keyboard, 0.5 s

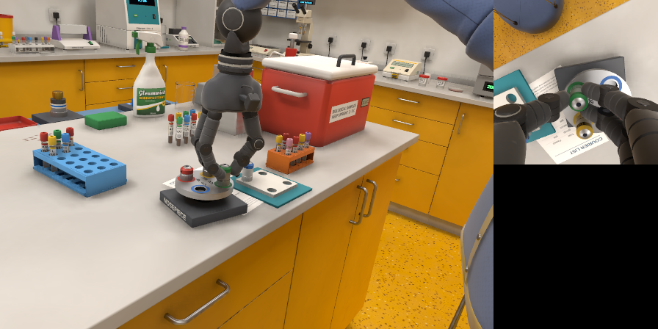R -9 288 728, 1 100 0, -92 0 -40, 12, tips 0 -18 176, 15 16 178, -15 17 177. Base. Camera 380, 4 36 93, 99 -10 0

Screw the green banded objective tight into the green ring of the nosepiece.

> r10 w1 q23 z8 thumb 0 -18 5 index 0 17 4 middle 0 13 3
